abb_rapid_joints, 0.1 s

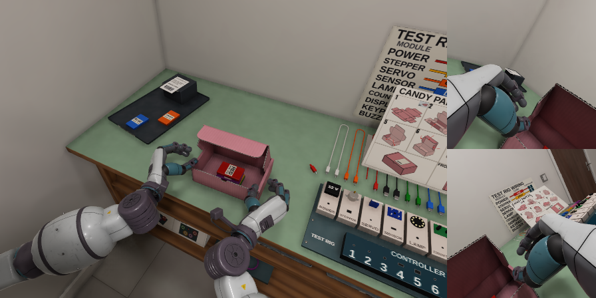R joints 28 27 -35 119 -42 -61 131, 706 -128 923, 84 38 -38, 48 -84 24, 26, tips 22 35 153, 30 81 154, 6 81 154. L joints 31 29 -37 116 -41 -61 134, 722 130 918, 84 -39 -37, -49 -84 -23, 22, tips 21 -36 154, 30 -78 154, 5 -79 154. Torso joints 490. Base. Camera 241 -209 1558, 63 28 -72, 42 -91 1
T_ROB_R: MoveAbsJ [28.5,27.2,-35.2,118.7,-42.2,-61.2,130.7], vmax, fine, tool0;
T_ROB_R: g_MoveTo 25.5;
T_ROB_R: Set_thumb [21.6,35.0,152.9];
T_ROB_R: Set_index [29.6,81.1,154.1];
T_ROB_R: Set_middle [5.7,80.9,154.4];
T_ROB_L: MoveAbsJ [31.2,29.1,-37.2,116.4,-41.0,-60.6,133.8], vmax, fine, tool0;
T_ROB_L: g_MoveTo 21.7;
T_ROB_L: Set_thumb [21.3,-36.5,153.5];
T_ROB_L: Set_index [29.9,-78.3,154.2];
T_ROB_L: Set_middle [5.4,-78.8,154.2];
Set_torso [489.9];
Set_base [0.0,0.0,0.0];

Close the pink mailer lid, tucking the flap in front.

T_ROB_R: MoveAbsJ [28.6,32.5,-34.5,120.2,-39.6,-57.0,129.9], vmax, fine, tool0;
T_ROB_R: g_MoveTo 43.4;
T_ROB_R: Set_thumb [21.1,24.4,152.9];
T_ROB_R: Set_index [29.6,91.7,154.5];
T_ROB_R: Set_middle [5.7,91.5,154.4];
T_ROB_L: MoveAbsJ [30.3,31.3,-36.4,119.1,-39.3,-61.3,132.9], vmax, fine, tool0;
T_ROB_L: g_MoveTo 27.1;
T_ROB_L: Set_thumb [21.4,-32.5,153.0];
T_ROB_L: Set_index [29.9,-82.9,154.6];
T_ROB_L: Set_middle [5.4,-83.3,154.2];
Set_base [0.1,0.0,0.0];
